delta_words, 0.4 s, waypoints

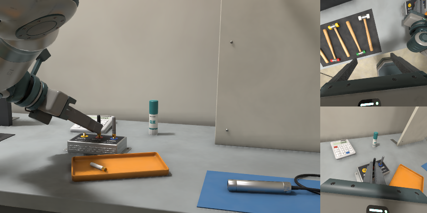R -153 222 868, 59 53 60, 71 0 -70, 7. L -502 36 752, 0 100 0, 94 0 -33, 128. Camera 280, 0 19 98, 100 -2 0

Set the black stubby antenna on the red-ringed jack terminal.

R right 0 tipaway 0 open 10 L right 1 tipaway 0
